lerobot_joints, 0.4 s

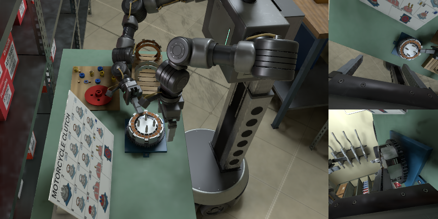R joints 71 11 -111 79 4 30 -23, 478 154 88, -23 95 -21, 5 -21 -98, 2. L joints -31 137 33 116 -64 31 149, 448 390 293, 0 0 -100, 0 -100 0, 110. Torso joints 779. Camera 695 1061 1151, -22 -63 -74, -97 23 9
{"right_j1.pos": 71.4, "right_j2.pos": 10.8, "right_j3.pos": -110.8, "right_j4.pos": 79.1, "right_j5.pos": 4.3, "right_j6.pos": 29.6, "right_j7.pos": -23.4, "right_grip.pos": 2, "left_j1.pos": -30.5, "left_j2.pos": 136.7, "left_j3.pos": 32.9, "left_j4.pos": 116.1, "left_j5.pos": -64.3, "left_j6.pos": 31.1, "left_j7.pos": 149.0, "left_grip.pos": 100, "t1.pos": 778.6}

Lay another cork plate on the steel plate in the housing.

{"right_j1.pos": 71.5, "right_j2.pos": 10.7, "right_j3.pos": -111.0, "right_j4.pos": 79.0, "right_j5.pos": 4.2, "right_j6.pos": 29.4, "right_j7.pos": -23.7, "right_grip.pos": 16, "left_j1.pos": -30.6, "left_j2.pos": 136.7, "left_j3.pos": 32.8, "left_j4.pos": 116.0, "left_j5.pos": -64.3, "left_j6.pos": 31.1, "left_j7.pos": 148.9, "left_grip.pos": 100, "t1.pos": 778.6}
